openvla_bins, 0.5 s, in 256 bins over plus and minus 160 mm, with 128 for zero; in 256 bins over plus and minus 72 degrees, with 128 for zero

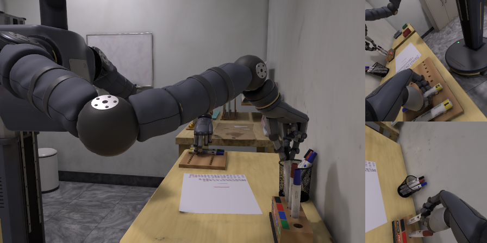R 240 76 714, 14 99 8, 82 -16 54, 6, tips 15 36 124, 24 57 125, 6 57 125, -10 43 56, -22 42 51. L 69 121 1263, 1 99 17, 18 -17 97, 11, tips 15 -34 124, 24 -60 125, 6 -60 125, -9 -40 58, -21 -40 53. Base. Camera 354, 0 -99 -16

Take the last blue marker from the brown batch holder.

134 146 123 138 127 135 13 127 117 132 129 133 130 128 135 131 128 128 128 128 128 128 128 106 87 124 132 117 0 128 128 128 128 128 128 128 128 128 127 127 128 128 127 127 128 128 128
